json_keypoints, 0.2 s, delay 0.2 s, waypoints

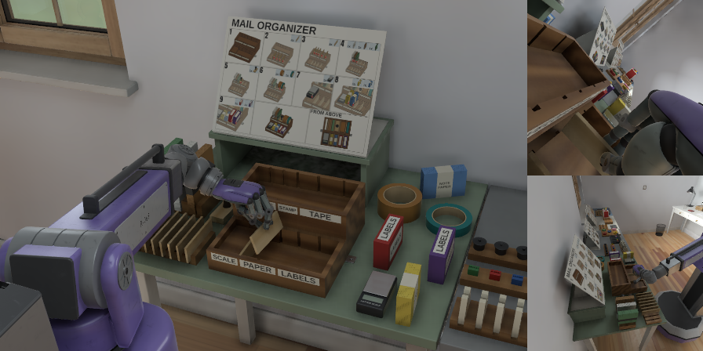R 588 -52 887, -7 -43 -90, 21 -89 41, 3, tips 15 39 122, 23 59 122, 6 55 123, -8 29 66, -17 31 58. Base. Camera -531 -626 1822, 75 38 -54, 41 -91 -7
{"arm": {"points": [596.1, -1.3, 995.6, 585.3, -42.4, 882.8, 590.0, -62.6, 892.0], "thumb": [15.3, 39.4, 122.0], "index": [23.3, 59.5, 122.3], "middle": [5.8, 54.8, 123.0], "ring": [-7.7, 29.4, 65.8], "little": [-16.5, 31.0, 57.8]}, "base": [0.0, 0.0, 0.000]}

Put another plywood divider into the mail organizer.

{"arm": {"points": [592.9, 2.0, 990.0, 584.5, -43.2, 878.7, 589.5, -60.6, 887.2], "thumb": [14.4, 45.6, 119.7], "index": [23.0, 58.2, 122.4], "middle": [5.5, 48.4, 120.3], "ring": [-8.0, 29.5, 64.3], "little": [-16.2, 30.8, 58.7]}, "base": [0.7, 0.4, -0.001]}
